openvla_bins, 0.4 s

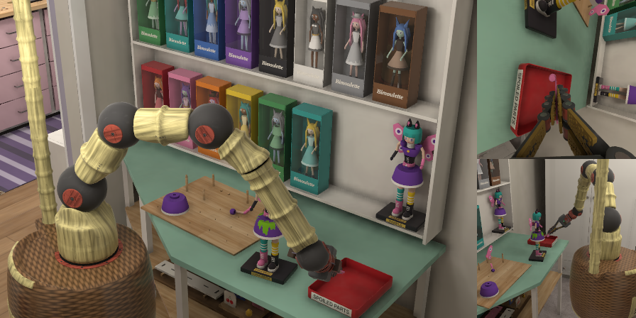R 269 316 2040, 30 28 91, 26 -95 20, 2. Base. Camera 2064, -1 -90 -44

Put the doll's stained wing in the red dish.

131 144 144 128 131 130 0 128 128 128
